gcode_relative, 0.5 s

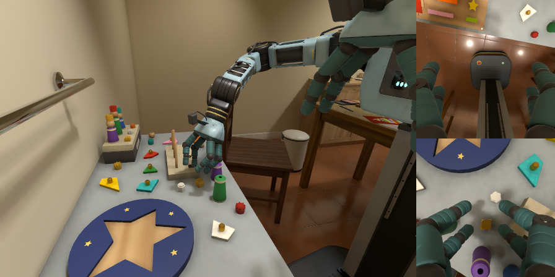R 529 -264 76, 46 19 -87, 37 -93 0, 33, tips 19 -25 131, 19 24 131, -19 25 131, -19 -25 131. L 432 57 297, 0 0 -100, 0 -100 0, 112, tips 19 66 131, 19 -66 131, -19 -66 131, -19 66 131. Base. Camera 700 203 368, -37 -84 -39, -92 39 2

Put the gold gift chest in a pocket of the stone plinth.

T1 G91 G1 X1.6 Y0.4 Z-39.0 A0.1 B-0.4 C-0.6 S33.9
